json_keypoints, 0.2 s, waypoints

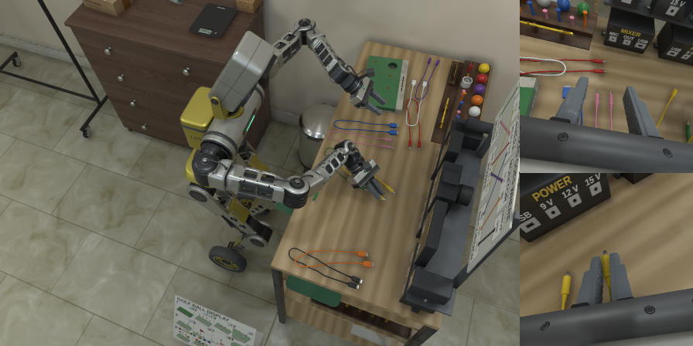R 598 1 877, 75 -32 -57, -39 -92 0, 10. L 512 293 1004, 82 -1 -57, -2 -100 0, 45. Base. Camera 582 -847 2292, -26 47 -84, 93 37 -7
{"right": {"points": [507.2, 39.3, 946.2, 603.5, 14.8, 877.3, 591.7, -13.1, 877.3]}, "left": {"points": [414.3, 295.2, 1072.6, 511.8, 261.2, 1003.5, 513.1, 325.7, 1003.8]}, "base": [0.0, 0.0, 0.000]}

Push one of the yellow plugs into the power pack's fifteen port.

{"right": {"points": [547.4, -49.8, 946.4, 646.2, -52.4, 877.6, 643.6, -72.5, 877.6]}, "left": {"points": [414.0, 294.6, 1072.6, 512.0, 261.0, 1004.1, 512.9, 325.6, 1004.0]}}
